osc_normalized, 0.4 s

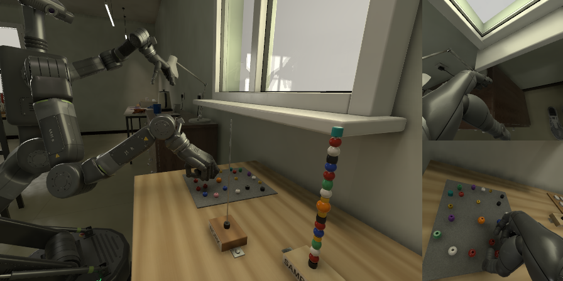R 368 -561 32, 17 14 -98, 63 -78 0, 17, tips 17 25 106, 17 69 108, 6 44 74, -9 40 66, -21 39 59. L 496 -86 363, 0 0 -100, -100 0 0, 96, tips 15 12 123, 21 -106 124, 4 -106 125, -13 -107 122, -28 -104 102. Camera -2 -1010 315, 65 72 -25, 74 -67 2

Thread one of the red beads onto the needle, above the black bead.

[0.022, -0.078, -0.139, 0.000, 0.000, 0.000, 0.65, 0.000, 0.000, 0.000, 0.000, 0.000, 0.000, 0.000, 0.000, 0.000, 0.000, 0.000, 0.000, 0.000, 0.000, 0.000, 0.000, 0.000, 0.000, 0.000, 0.000, 0.000, -1.00, 0.000, 0.000, 0.000, 0.000, 0.000, 0.000, 0.000, 0.000, 0.000, 0.000, 0.000, 0.000, 0.000, 0.000, 0.000]
